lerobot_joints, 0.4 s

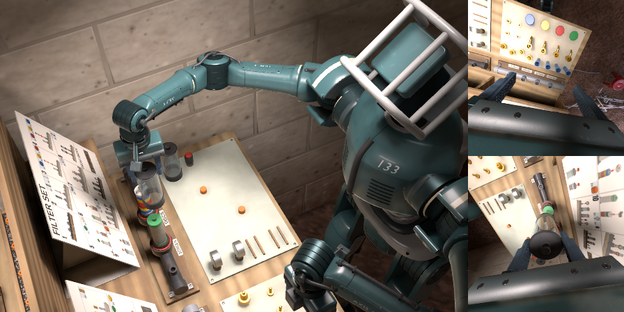R joints 88 46 -70 75 -96 107 -52, 541 -323 369, 0 1 -100, 98 -17 0, 55. L joints 113 50 -94 111 109 -97 62, 406 199 413, 0 0 -100, 0 100 0, 110. Torso joints 488. Base. Camera 721 586 1530, -27 -57 -78, -88 48 -5
{"right_j1.pos": 87.5, "right_j2.pos": 46.4, "right_j3.pos": -70.0, "right_j4.pos": 75.3, "right_j5.pos": -96.1, "right_j6.pos": 107.1, "right_j7.pos": -52.2, "right_grip.pos": 50, "left_j1.pos": 112.7, "left_j2.pos": 49.6, "left_j3.pos": -93.7, "left_j4.pos": 110.8, "left_j5.pos": 108.6, "left_j6.pos": -97.4, "left_j7.pos": 62.0, "left_grip.pos": 100, "t1.pos": 488.0, "forward.pos": 0.0, "left.pos": 0.0, "turn_left.pos": 0.0}

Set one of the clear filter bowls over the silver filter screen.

{"right_j1.pos": 85.5, "right_j2.pos": 43.4, "right_j3.pos": -71.7, "right_j4.pos": 72.8, "right_j5.pos": -97.3, "right_j6.pos": 103.3, "right_j7.pos": -57.7, "right_grip.pos": 48, "left_j1.pos": 112.6, "left_j2.pos": 49.6, "left_j3.pos": -93.8, "left_j4.pos": 111.0, "left_j5.pos": 108.5, "left_j6.pos": -97.3, "left_j7.pos": 62.1, "left_grip.pos": 100, "t1.pos": 489.2, "forward.pos": 0.1, "left.pos": -0.1, "turn_left.pos": 0.0}
